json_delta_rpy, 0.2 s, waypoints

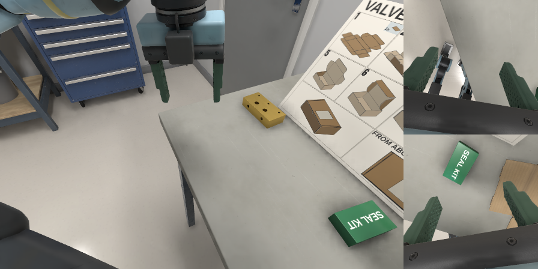R 407 -226 181, 2 2 -100, -20 -98 -2, 80. L 477 137 169, 2 -5 -100, 26 -96 5, 80. Base. Head 19 47. Camera 214 26 370, 65 22 -73, 32 -95 0

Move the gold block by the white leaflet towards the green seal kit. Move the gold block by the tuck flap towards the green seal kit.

{"right": {"position": {"x": -5.3, "y": -59.0, "z": -19.0}, "rotation": {"roll": 0.6, "pitch": -0.3, "yaw": -5.5}}, "left": {"position": {"x": 46.1, "y": -30.3, "z": -20.0}, "rotation": {"roll": -1.8, "pitch": -1.0, "yaw": 7.5}}, "base": {"forward": 0.0, "left": 0.3, "turn_left": 0.0}, "head": {"pan": -0.1, "tilt": 0.0}}
